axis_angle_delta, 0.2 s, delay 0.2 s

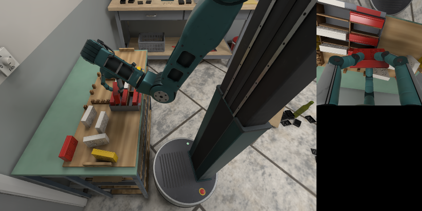R 386 -218 1009, 5 -1 -100, 45 89 1, 29, tips 0 -22 152, 19 11 152, -22 12 153. Base. Camera 259 310 1505, -9 -61 -78, -99 15 -1

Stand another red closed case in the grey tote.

position: 0.1 -2.4 -0.7; rotation: -0.01 0.00 -1.00 10.4; gripper: 1.4; thumb: 0.0 0.3 -0.1; index: -0.4 0.0 -0.2; middle: 0.9 -0.6 -0.4
